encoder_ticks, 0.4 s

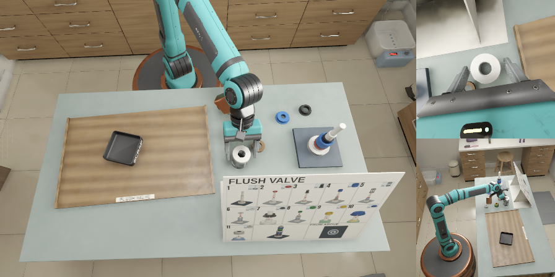R joints 9 -1 105 -18 47 -147, 738 -154 956, 46 -30 -84, -54 -84 0, 78. Base. Camera 868 -363 1688, -31 20 -93, 60 80 -3
2147,2039,3241,1842,2578,380,78,0,0,2048

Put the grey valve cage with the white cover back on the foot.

2146,2039,3240,1842,2579,380,46,0,0,2048
